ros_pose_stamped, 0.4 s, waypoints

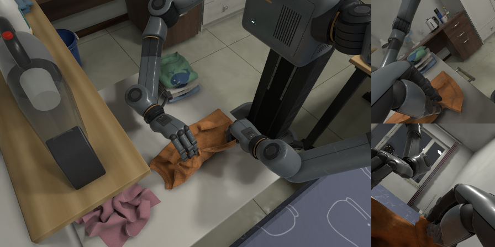R 544 135 832, -8 69 -72, -8 72 69, 0, tips 17 43 121, 24 57 124, 6 56 124, -13 53 121. L 376 165 791, -6 -31 -95, 12 94 -32, 0, tips 17 -38 125, 24 -53 126, 6 -51 126, -13 -47 121. Base. Camera 768 425 1496, -33 -47 -82, -81 58 0
right_pose: {position: {x: 0.5436, y: 0.1352, z: 0.8317}, orientation: {x: 0.052, y: -0.927, z: -0.371, w: 0.023}}
right_gripper: {position: 0.0000}
right_thumb: {thumb_x: 0.0172, thumb_y: 0.0433, thumb_z: 0.1208}
right_index: {index_x: 0.0244, index_y: 0.0572, index_z: 0.1239}
right_middle: {middle_x: 0.0056, middle_y: 0.0557, middle_z: 0.1235}
right_ring: {ring_x: -0.0131, ring_y: 0.0530, ring_z: 0.1210}
left_pose: {position: {x: 0.3761, y: 0.1647, z: 0.7912}, orientation: {x: -0.063, y: -0.985, z: 0.159, w: 0.019}}
left_gripper: {position: 0.0000}
left_thumb: {thumb_x: 0.0165, thumb_y: -0.0384, thumb_z: 0.1251}
left_index: {index_x: 0.0240, index_y: -0.0529, index_z: 0.1257}
left_middle: {middle_x: 0.0056, middle_y: -0.0512, middle_z: 0.1263}
left_ring: {ring_x: -0.0126, ring_y: -0.0474, ring_z: 0.1207}
base: {forward: 0.0000, left: 0.0000, turn_left: 0.000}

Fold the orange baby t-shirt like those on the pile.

right_pose: {position: {x: 0.5437, y: 0.1352, z: 0.8317}, orientation: {x: 0.052, y: -0.927, z: -0.371, w: 0.023}}
right_thumb: {thumb_x: 0.0187, thumb_y: 0.0530, thumb_z: 0.1168}
right_index: {index_x: 0.0234, index_y: 0.0492, index_z: 0.1209}
right_middle: {middle_x: 0.0056, middle_y: 0.0531, middle_z: 0.1221}
right_ring: {ring_x: -0.0132, ring_y: 0.0536, ring_z: 0.1210}
left_pose: {position: {x: 0.3744, y: 0.1629, z: 0.7967}, orientation: {x: -0.046, y: -0.996, z: 0.072, w: 0.014}}
left_gripper: {position: 0.0004}
left_thumb: {thumb_x: 0.0194, thumb_y: -0.0629, thumb_z: 0.1161}
left_index: {index_x: 0.0230, index_y: -0.0378, index_z: 0.1196}
left_middle: {middle_x: 0.0056, middle_y: -0.0427, middle_z: 0.1220}
left_ring: {ring_x: -0.0131, ring_y: -0.0478, ring_z: 0.1205}
base: {forward: 0.0001, left: 0.0000, turn_left: 0.000}
